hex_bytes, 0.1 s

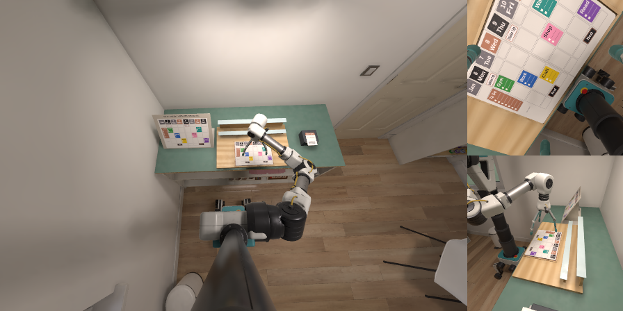R 146 1044 479, 1 99 -11, 3 -11 -99, 175, tips 0 -96 199, 83 48 200, -83 48 200. Base. Camera 1194, 0 93 38, 100 0 0

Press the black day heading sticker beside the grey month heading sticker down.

7277CA86C7758027FD000800800800800800800800800800800800800
